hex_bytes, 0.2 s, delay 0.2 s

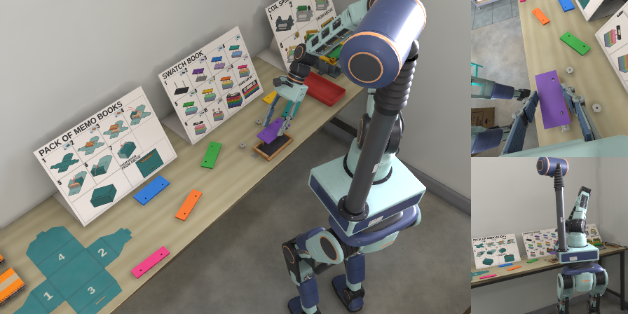R 134 1184 1171, -37 85 -38, -73 -1 68, 57. Base. Camera 1292, -1 76 65, 100 1 0

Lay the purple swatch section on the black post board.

79B7FD8A3800800800AA1800800800
